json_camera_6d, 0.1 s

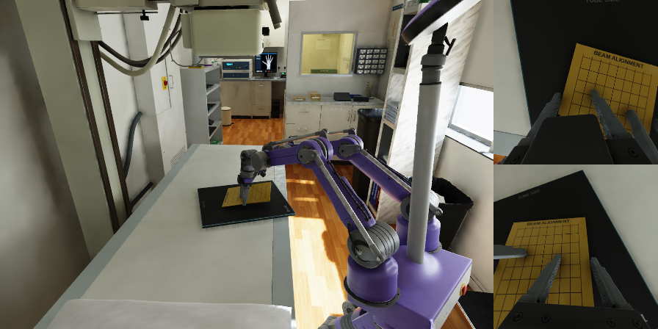R 8 116 1545, -49 79 36, 23 -29 93, 59. L -21 178 1414, -15 90 40, -24 -43 87, 59. Camera 775, -1 -92 -39
{"right": {"position": [0.008, 0.116, 1.545], "rotation": [-0.842, -0.538, 0.042, 0.229, -0.286, 0.930], "gripper": 0.059}, "left": {"position": [-0.021, 0.178, 1.414], "rotation": [-0.960, -0.032, -0.279, -0.239, -0.428, 0.871], "gripper": 0.059}}

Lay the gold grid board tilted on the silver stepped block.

{"right": {"position": [0.004, 0.124, 1.537], "rotation": [-0.844, -0.534, 0.050, 0.219, -0.259, 0.941], "gripper": 0.056}, "left": {"position": [-0.018, 0.179, 1.422], "rotation": [-0.959, -0.018, -0.285, -0.246, -0.452, 0.857], "gripper": 0.056}}
